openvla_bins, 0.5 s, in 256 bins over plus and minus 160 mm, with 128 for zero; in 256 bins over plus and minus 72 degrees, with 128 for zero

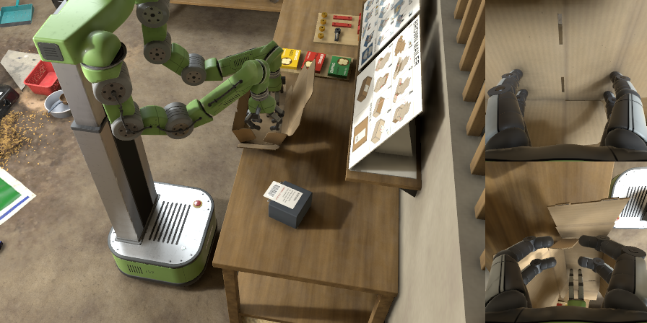R 87 -126 1847, 18 65 74, -96 -5 27, 34, tips 18 -24 131, 18 25 131, -18 26 131, -18 -24 130. L 136 -249 2143, 10 66 75, 18 -75 64, 126, tips 18 75 146, 18 -75 146, -18 -74 147, -18 74 146. Base. Camera 2286, -4 -65 -76

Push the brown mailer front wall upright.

72 98 178 129 119 131 46 128 130 128 128 125 127 128 125 127 128 131 127 128 128 128 128 128 128 240 128 128 128 128 129 129 128 128 128 128 128 128 128 128 128
